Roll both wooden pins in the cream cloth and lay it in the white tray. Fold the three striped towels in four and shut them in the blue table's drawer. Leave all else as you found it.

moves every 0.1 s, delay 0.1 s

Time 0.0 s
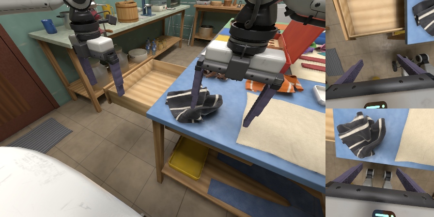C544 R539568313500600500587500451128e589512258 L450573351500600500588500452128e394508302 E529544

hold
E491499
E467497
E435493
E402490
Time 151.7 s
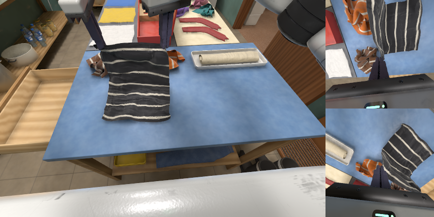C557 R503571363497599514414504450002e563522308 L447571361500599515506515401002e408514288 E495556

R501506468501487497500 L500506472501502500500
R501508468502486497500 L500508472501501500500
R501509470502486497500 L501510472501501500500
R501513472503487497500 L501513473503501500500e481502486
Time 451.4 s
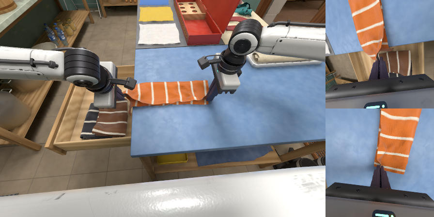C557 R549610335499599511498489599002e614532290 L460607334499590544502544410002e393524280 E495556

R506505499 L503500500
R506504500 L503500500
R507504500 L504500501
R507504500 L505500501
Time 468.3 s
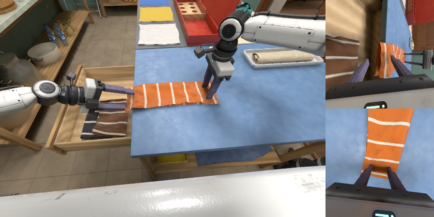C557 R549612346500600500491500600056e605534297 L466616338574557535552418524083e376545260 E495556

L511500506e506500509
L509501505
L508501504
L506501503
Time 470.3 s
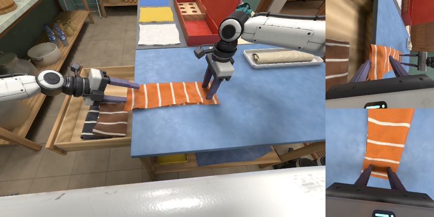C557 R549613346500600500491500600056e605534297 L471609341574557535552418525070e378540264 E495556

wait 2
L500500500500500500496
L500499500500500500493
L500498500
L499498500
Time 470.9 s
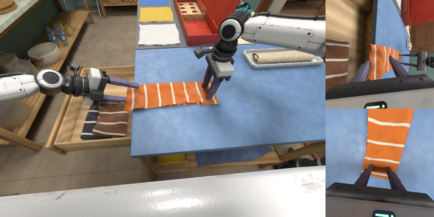C557 R549613346500600500491500600056e605534297 L471608341574557535552418525065e378540264 E495556

L499498500500500500496
L500497500500500500492
L500497500
L499498499500500500497
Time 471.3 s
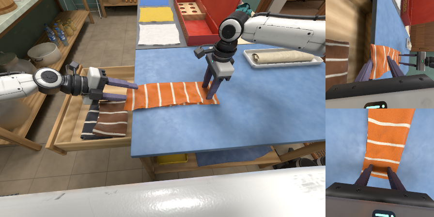C557 R549613346500600500491500600056e605534297 L471607341574557535552418525055e378539264 E495556

hold
L499499500500500500495
hold
L499500500500500500494
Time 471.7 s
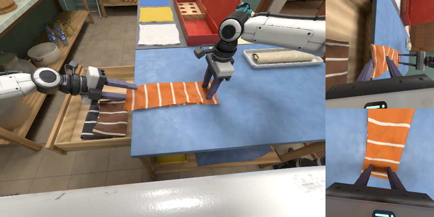C557 R549613346500600500491500600056e605534297 L470607340574557535552418525047e377539263 E495556

L499501500
L499502499500500500495
L499502499
L499502500500500500495
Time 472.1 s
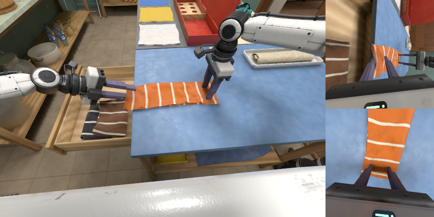C557 R549613346500600500491500600056e605534297 L470607340574557535552418525036e377539263 E495556

L499502500
L498503499500500500495
L498503499
L499503500500500500495
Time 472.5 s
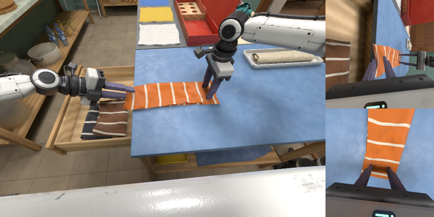C557 R549613346500600500491500600056e605534297 L469608340574557535552418525026e377540262 E495556

L499503500
L499503499500500500494
L498503500
L499503500500500500495
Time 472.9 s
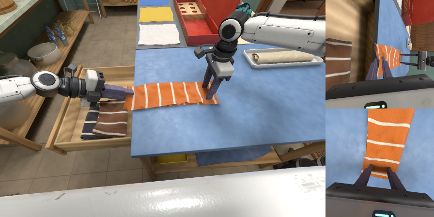C557 R549613346500600500491500600056e605534297 L469609340574557535552418525015e376541262 E495556

L499503500
L499502500
L499502499
L499502499
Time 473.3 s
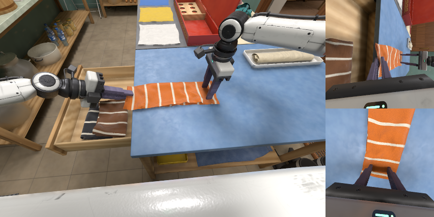C557 R549613346500600500491500600056e605534297 L468610340574557535552418525010e376541261 E495556

hold
L500500501500500500503
L500500501500500500490
hold
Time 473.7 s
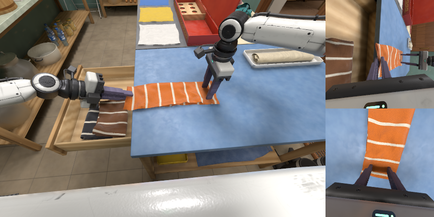C557 R549613346500600500491500600056e605534297 L468610339574557535552418525010e376542261 E495556

L500501500
hold
hold
L500500500
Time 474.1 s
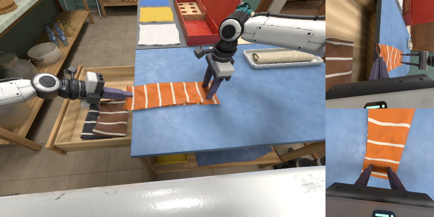C557 R549613346500600500491500600056e605534297 L468611339574557535552418525003e376542261 E495556

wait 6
R501498500
R502493500 L500499500
R501487500
R500484500 L500499500
R500485499 L500498500
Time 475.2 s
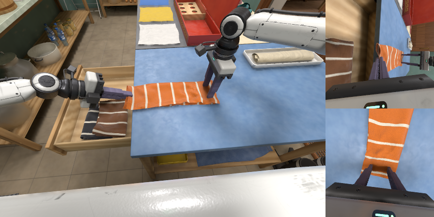C557 R549610346500600500491500600056e605533296 L468610339574557535552418525003e376542261 E495556

R501485499 L500497500
R502485499 L500496500500500501500
R503486499501500500500 L501494500500500502500
R506486497502500500500e506491495 L502490501500500503500
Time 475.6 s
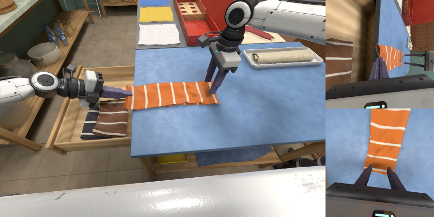C557 R550603345500600500491500600056e606530296 L468609339574558535552418525003e376541261 E495556

R508486496502500501503 L502486501500500504500e502479506
R510486495503500501500 L502482502501500506500e504472506
R512486495503500501500 L503480502501500507500e506469507
R513486494503500501500 L503479502500500508500e508467507
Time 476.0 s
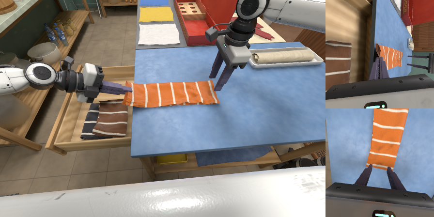C557 R553596344499600504491496599056e611527292 L469603340570562535557422524003e377532263 E495556

R514486494504500501500 L503477502500500508500e510465506
R515487493504500501500 L503476503500500509500e509471504
R515487493504500501500 L503474503500500509500e509475503
R515488493504500501500 L503474503500500509500e509478503
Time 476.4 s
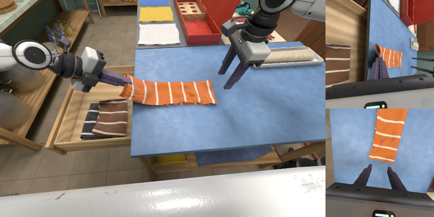C557 R560589341497599511491489599059e620525283 L470591341561571536568430524003e382515266 E495556

R515488493503500501500 L503475503501499509500e508482502
R514489493503500501500 L503476503501499508500e509482502
R514490493502500501503 L502477503501500507500e511480502
R514490493502501500500 L502476504500501507500
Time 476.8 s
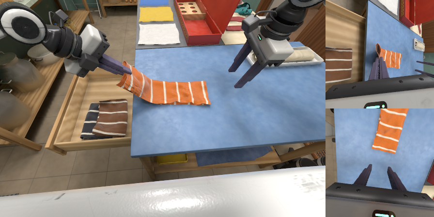C557 R567584337496599516491483598059e626525275 L471580342551578537576439524003e386506267 E495556

R514490493501501500500 L503476504500500507500
R514490492501501501500 L503475504501500507500
R515490491501502501500 L503474504501501507500
R516490490501502501500 L503473505501501508500
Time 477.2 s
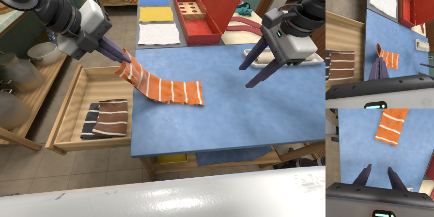C557 R573579334495598519493481598062e630525268 L472569344542583537582448523003e391499268 E495556

R517490490501503501500 L502473506501501508500e517480502
R518491490501503501500 L503471506501501508500e518481502
R518491490501503501504 L503471505500501508500e518483502
R517491490501504501500 L502472506500501507500e518485502
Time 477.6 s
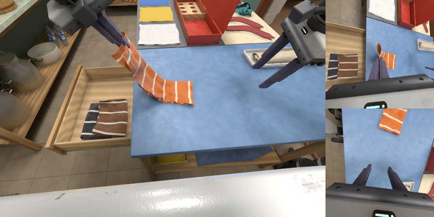C557 R581575330494598521498479598062e634527260 L474556347533587538588458521003e399491269 E495556

R516491490501504501505 L502473507501502507500e518486502
R516492491501503501500 L502474507501502508500
R515493491501503501506 L502475507501501508500
R513493492501504501500 L502477506501501507500
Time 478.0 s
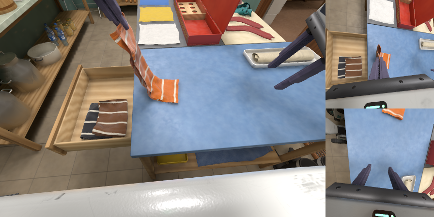C557 R587572326493597523503477597067e636528254 L474546349525589537592466519003e406486270 E495556

R512494493 L501478506501501506500
R510495494500502500500 L500481507500501506500
R508496496500502500500 L501484507500501506500
R506498497500502501500 L500487507500501505500
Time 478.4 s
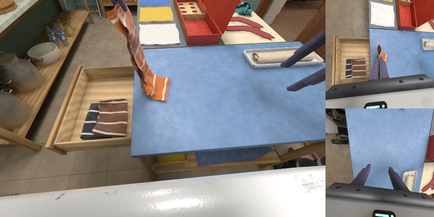C557 R593569323493597525507476597068e638530249 L475536352516591538595476518003e413483272 E495556

R504498498500501501503 L499490507500501504500
R501499499 L498493507500501504500
L497495507500501504500
L496495507500501504500
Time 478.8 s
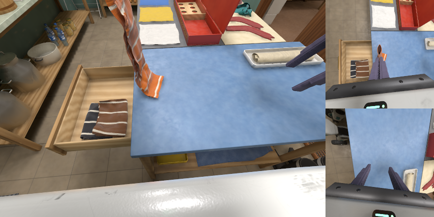C557 R595568322493597525509476597068e638531247 L475531355511592537597482516003e419482274 E495556

R500500500 L495495507500501504500
L494495508500502504500
L492496508499502504500e511499503
L491496508499501504500
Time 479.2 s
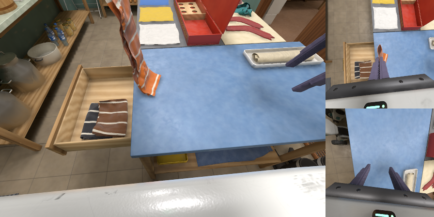C557 R595568322493597525509476597071e638531247 L472529358506593536598488514003e423482275 E495556

L492496508500501504500
L491497509500501503500
L491497508500501503500
L490497508499501503500
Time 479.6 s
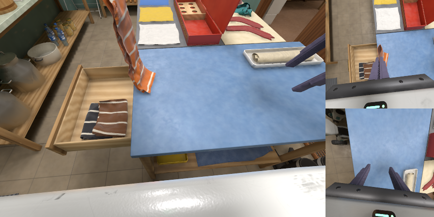C557 R595568322493597525509476597071e638531247 L468527362502594535599493512003e427483277 E495556

L490497508499501503500
L491498508500501503500
L491498508500501503500
L491498507500501502500
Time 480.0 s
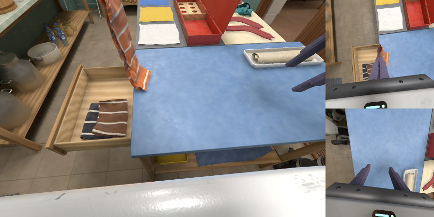C557 R595568322493597525509476597071e638531247 L464526366498594534599498510003e431485280 E495556

L492498507
L492499507500500501500
L493500506
L494501506
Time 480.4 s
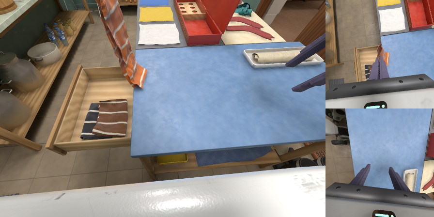C557 R595568322493597525509476597071e638531247 L460526369497594534600500510003e433487282 E495556

L494502506
L495505506
L495508506
L494511506
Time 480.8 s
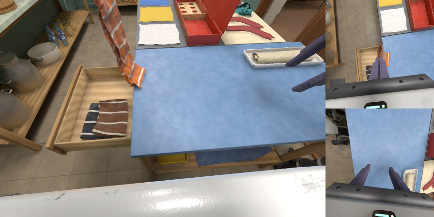C557 R595568322493597525509476597071e638531247 L458527371497594534600500510003e433489283 E495556

L494512506
L494513506
L495514506
L495514505
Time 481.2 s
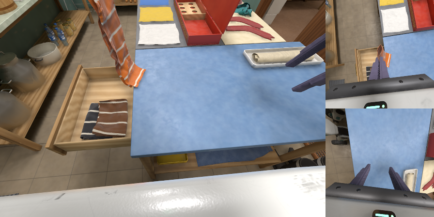C557 R595568322493597525509476597071e638531247 L455532374497594534600500510003e431491284 E495556

L495514505e495503501
L495515504500501500500e496502501
L496514504
L496512504
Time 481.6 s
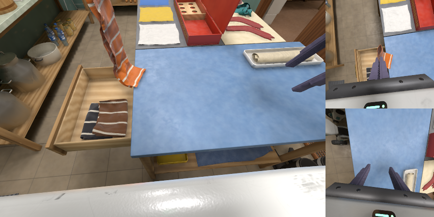C557 R595568322493597525509476597071e638531247 L453539376497594534600500509003e429492285 E495556

L497510503
L498508502
L498506502
hold
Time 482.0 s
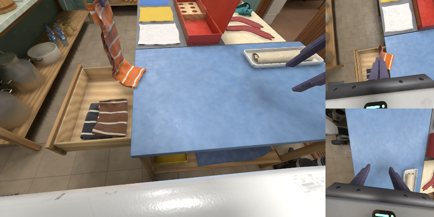C557 R595568322493597525509476597071e638531247 L452543377497594534600500509003e427494286 E495556

L499501501
hold
L500500500
hold
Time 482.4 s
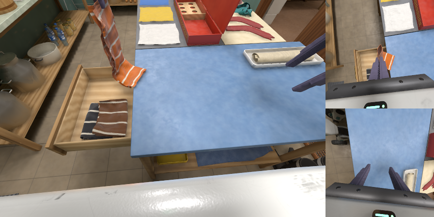C557 R595568322493597525509476597071e638531247 L451544378497594534600500509003e427495286 E495556

hold
hold
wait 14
L498498500
L496495499
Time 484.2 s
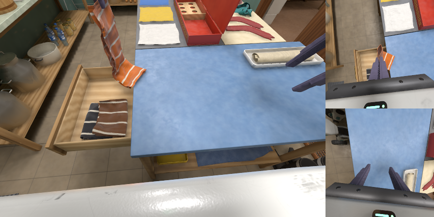C557 R595568322493597525509476597071e638531247 L451544378497594534600500509003e427495286 E495556

L495492499
L494491499
L493490499
L493489499
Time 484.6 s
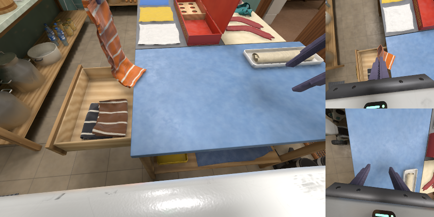C557 R595568322493597525509476597071e638531247 L449541377497594534600500509003e427494285 E495556

L492489499
L492489498
L491488498
L491488499
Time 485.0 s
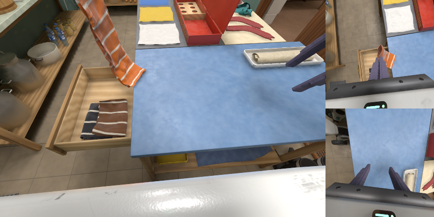C557 R595568322493597525509476597071e638531247 L445536377497594534600500509003e426493285 E495556

L491489499
L491491499
L491492499
L491493499
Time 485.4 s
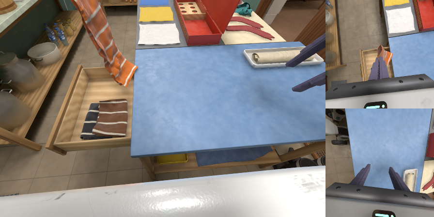C557 R595568322493597525509476597071e638531247 L441531376497594534600500509003e426492284 E495556

L492495499
L493497499
L493499499
L492500499
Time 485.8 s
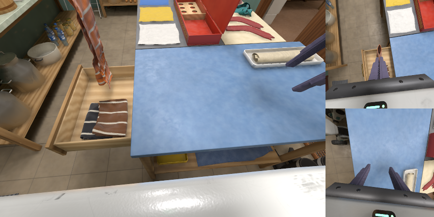C557 R595568322493597525509476597071e638531247 L437529376497594534600500509003e425492284 E495556

L492500499
L492500499
L492500500
L492500500
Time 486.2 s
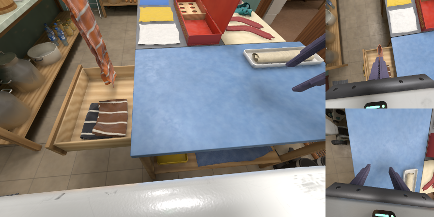C557 R595568322493597525509476597071e638531247 L434529375497594534600500509003e423492283 E495556

L492500499
L493500499
L494500499e498497499
L495500500e500497498
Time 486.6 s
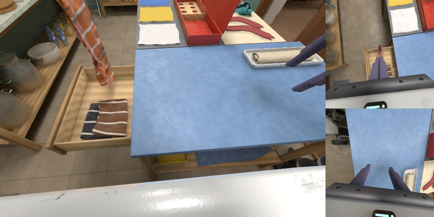C557 R595568322493597525509476597071e638531247 L430529375497594534600500509003e421492283 E495556

L496499500
L497499500
L498500499
hold
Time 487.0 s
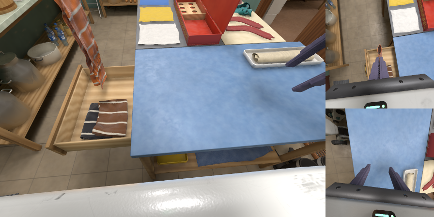C557 R595568322493597525509476597071e638531247 L429529375497594534600500509003e421492282 E495556

hold
hold
hold
hold
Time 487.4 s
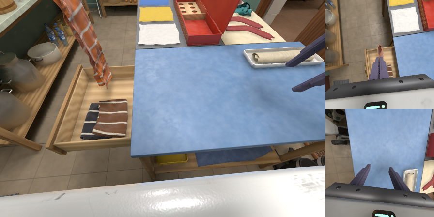C557 R595568322493597525509476597071e638531247 L429529375497594534600500509003e421492282 E495556

hold
hold
hold
hold
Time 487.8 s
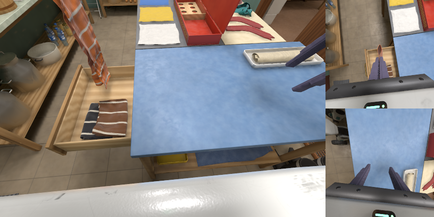C557 R595568322493597525509476597071e638531247 L429529375497594534600500509003e421492282 E495556

hold
hold
hold
hold
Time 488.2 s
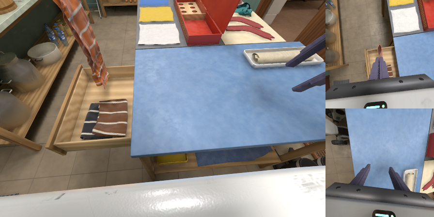C557 R595568322493597525509476597071e638531247 L429529375497594534600500509003e421492282 E495556

hold
hold
hold
hold
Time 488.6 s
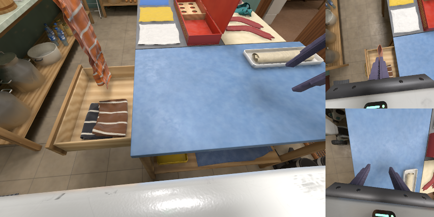C557 R595568322493597525509476597071e638531247 L429529375497594534600500509003e421492282 E495556

hold
hold
hold
hold
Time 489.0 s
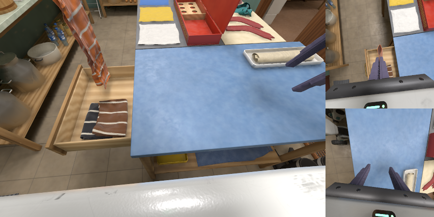C557 R595568322493597525509476597071e638531247 L429529375497594534600500509003e421492282 E495556

hold
hold
hold
hold
